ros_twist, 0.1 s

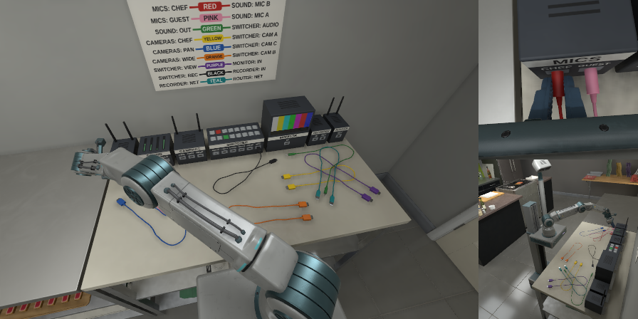R 659 523 53, 58 -1 -82, -1 -100 1, 13. Base. Camera 2 135 737, 66 -13 -74, -20 -98 0

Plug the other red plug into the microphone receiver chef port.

twist: {linear: {x: -0.005, y: 0.005, z: -0.001}, angular: {x: 0.02, y: 0.00, z: 0.03}}
gripper: {position: 0.028}
cmd_vel: {linear: {x: 0.000, y: 0.000}, angular: {z: 0.00}}
